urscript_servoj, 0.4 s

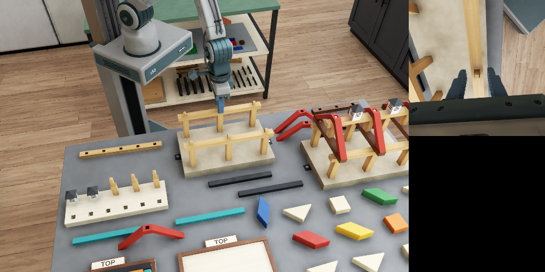R joints -5 37 -28 102 23 47 99, 556 -144 1006, 0 0 -100, -73 69 0, 36. Torso joints 611. Base. Camera 1062 -904 1816, -42 55 -73, 82 58 -4
servoj([-0.0855, 0.6535, -0.4969, 1.7724, 0.4011, 0.8190, 1.7263])
rq_move(172)
set_torso([0.611])
set_base([0.000, 0.000, 0.0000])

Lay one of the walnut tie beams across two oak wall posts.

servoj([-0.0410, 0.5128, -0.4751, 1.8856, 0.3079, 0.8137, 1.4727])
set_base([0.000, 0.000, 0.0002])
